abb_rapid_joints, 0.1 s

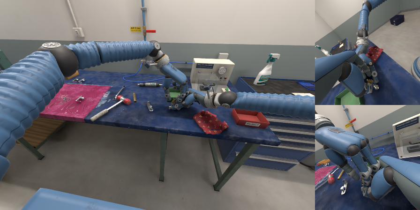R joints 92 43 73 102 61 15 -85, 733 -5 37, -7 79 -61, 100 9 0, 8, tips 26 50 198, 29 97 200, 11 72 101, -18 68 90. L joints 102 20 79 67 -49 -65 -55, 731 5 91, 0 3 -100, 6 100 3, 32, tips 26 -47 198, 42 -103 200, 11 -107 201, -18 -64 107. Torso joints 191. Camera 109 12 490, 79 13 -59, 16 -99 0
T_ROB_R: MoveAbsJ [91.9,43.5,72.9,102.4,61.0,15.1,-85.5], vmax, fine, tool0;
T_ROB_R: g_MoveTo 7.8;
T_ROB_R: Set_thumb [26.1,50.5,198.0];
T_ROB_R: Set_index [29.0,96.7,199.8];
T_ROB_R: Set_middle [11.1,71.6,101.1];
T_ROB_R: Set_ring [-18.5,68.4,90.3];
T_ROB_L: MoveAbsJ [101.7,20.2,79.1,67.2,-49.0,-65.3,-54.8], vmax, fine, tool0;
T_ROB_L: g_MoveTo 32.4;
T_ROB_L: Set_thumb [26.3,-46.9,197.8];
T_ROB_L: Set_index [41.8,-103.0,200.0];
T_ROB_L: Set_middle [11.2,-107.3,200.6];
T_ROB_L: Set_ring [-18.5,-64.5,106.5];
Set_torso [191.4];

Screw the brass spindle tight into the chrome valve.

T_ROB_R: MoveAbsJ [91.5,43.3,73.2,102.4,60.3,15.5,-85.2], vmax, fine, tool0;
T_ROB_R: g_MoveTo 0.0;
T_ROB_R: Set_thumb [27.1,68.3,193.1];
T_ROB_R: Set_index [32.3,78.5,194.0];
T_ROB_R: Set_middle [11.1,71.7,101.1];
T_ROB_R: Set_ring [-18.4,67.6,90.6];
T_ROB_L: MoveAbsJ [110.0,25.1,68.0,82.2,-55.0,-45.3,-25.2], vmax, fine, tool0;
T_ROB_L: g_MoveTo 30.8;
T_ROB_L: Set_thumb [26.2,-47.0,197.8];
T_ROB_L: Set_index [42.1,-103.7,200.0];
T_ROB_L: Set_middle [10.6,-103.3,199.5];
T_ROB_L: Set_ring [-18.4,-64.4,106.0];
Set_torso [192.4];
